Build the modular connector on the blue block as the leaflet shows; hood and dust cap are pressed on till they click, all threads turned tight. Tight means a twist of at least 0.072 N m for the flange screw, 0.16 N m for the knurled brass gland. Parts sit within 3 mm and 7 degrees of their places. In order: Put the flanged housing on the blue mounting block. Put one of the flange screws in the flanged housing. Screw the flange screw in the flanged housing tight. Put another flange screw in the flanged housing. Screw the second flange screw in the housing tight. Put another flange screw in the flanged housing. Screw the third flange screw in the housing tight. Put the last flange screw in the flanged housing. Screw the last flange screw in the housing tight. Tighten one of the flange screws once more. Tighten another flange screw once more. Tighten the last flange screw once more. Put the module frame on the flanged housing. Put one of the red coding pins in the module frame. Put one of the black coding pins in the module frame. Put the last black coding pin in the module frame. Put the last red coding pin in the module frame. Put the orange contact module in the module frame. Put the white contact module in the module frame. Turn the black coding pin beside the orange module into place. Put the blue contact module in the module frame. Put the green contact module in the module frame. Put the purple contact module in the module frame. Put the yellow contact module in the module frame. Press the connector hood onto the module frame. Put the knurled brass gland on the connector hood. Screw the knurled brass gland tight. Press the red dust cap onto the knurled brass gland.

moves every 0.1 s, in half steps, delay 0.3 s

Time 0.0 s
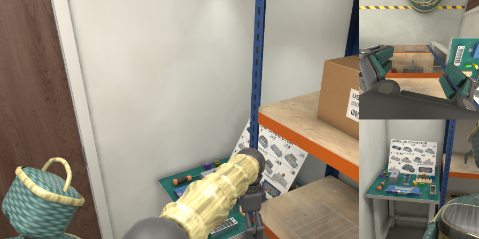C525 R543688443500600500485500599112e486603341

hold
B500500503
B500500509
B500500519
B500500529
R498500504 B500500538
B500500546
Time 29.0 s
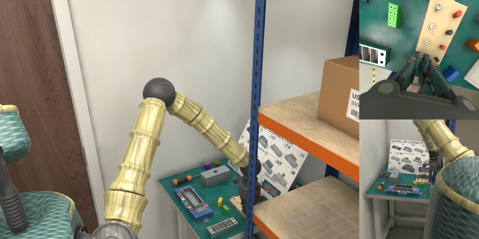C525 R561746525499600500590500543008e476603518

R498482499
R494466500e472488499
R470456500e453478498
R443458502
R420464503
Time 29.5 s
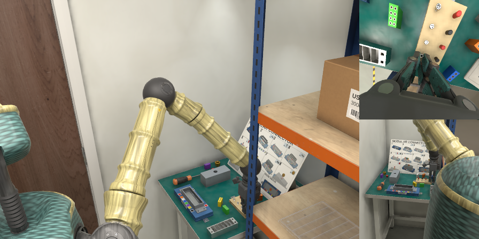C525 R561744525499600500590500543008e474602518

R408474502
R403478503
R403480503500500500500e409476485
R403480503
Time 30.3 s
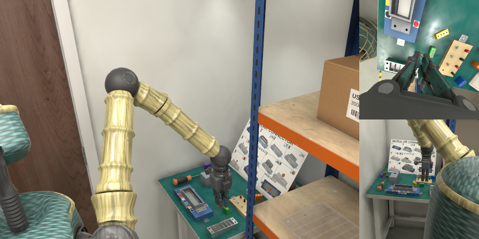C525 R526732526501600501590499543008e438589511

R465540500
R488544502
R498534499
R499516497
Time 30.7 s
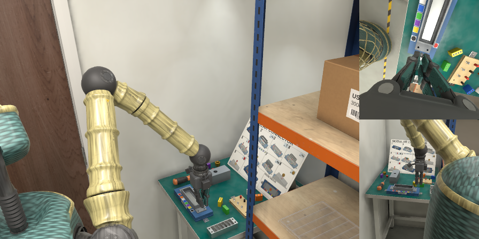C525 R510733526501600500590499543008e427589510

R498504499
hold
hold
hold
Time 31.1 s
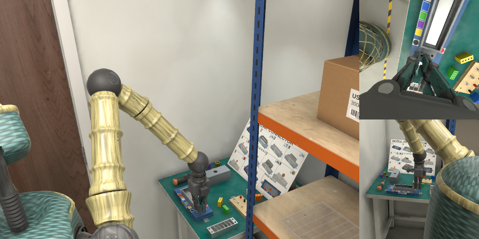C525 R509739526500600500590500543008e431590512

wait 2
R500502500
R501506498
R499510497
R499510497
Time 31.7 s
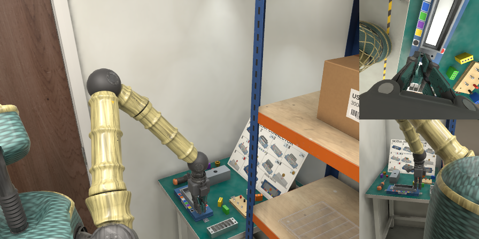C525 R509739526500600500590500543008e431591512

R500510500
R500510500
R500512500
R498510499
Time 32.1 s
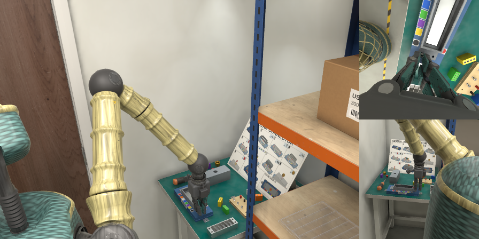C525 R509742526500600500590500543008e433591513

R498508499
hold
hold
R498500499500500500510
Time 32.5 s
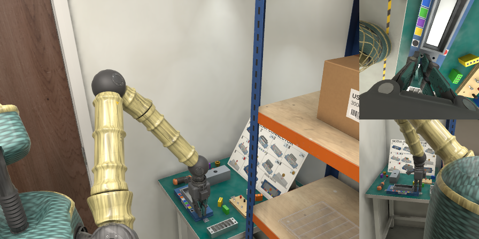C525 R509744526500600500590500543008e434592514

R498500499500500500504
R498502499
R498504499
R500504500
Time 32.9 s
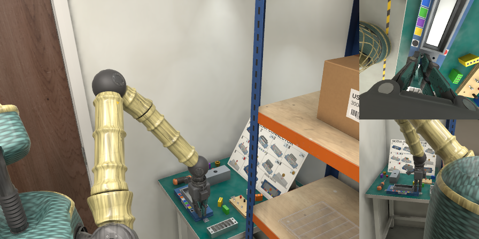C525 R509744526500600501590500543012e434592514

hold
hold
hold
hold
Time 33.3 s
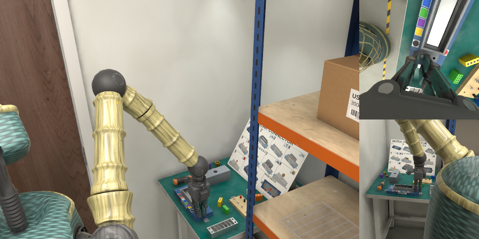C525 R509744526500600501590500543012e434592513

hold
R510500498
R517498496
R500504500
hold
R500500500500500500500
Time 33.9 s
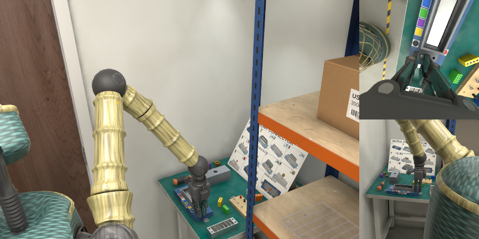C525 R509744526500600501590500543012e435592514

hold
hold
hold
R502498496
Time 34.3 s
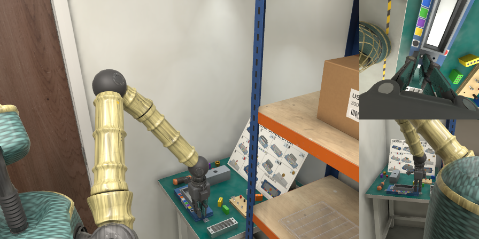C525 R509744526500600501590500543012e435592514

R504498495
R508498497
R512500498
R510500498
R509500499499500497500
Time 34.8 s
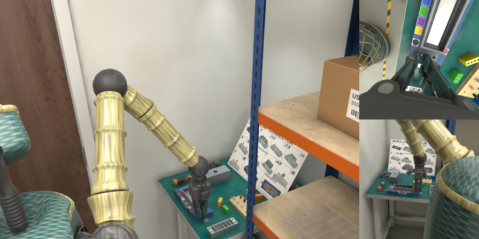C525 R510744525500600501590500543012e436591513

hold
hold
R499498517
R492498529
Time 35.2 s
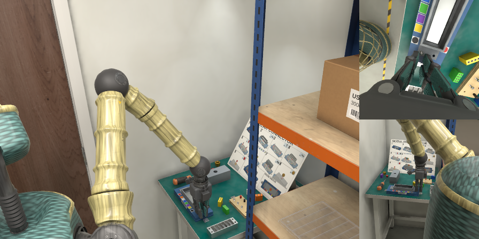C525 R510744525499600500590501544013e436592514

R482498523
R481500503
R493500480
R506500470
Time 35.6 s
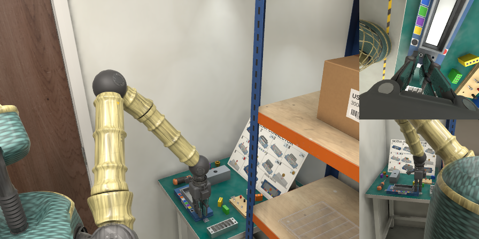C525 R509744527500600500590501544013e434593514

R513498479
R515498500
R507500520e495514511
R492500529e478514510
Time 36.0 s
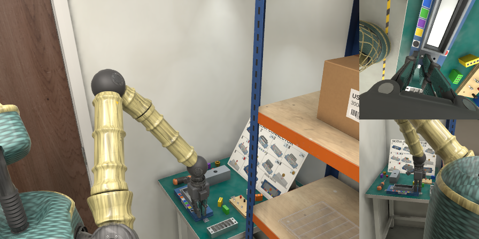C525 R509744524501600501590499543012e436591513

R485500520e477506503
R482500501e484496496
R491498481e502490490
R504498471e519490491
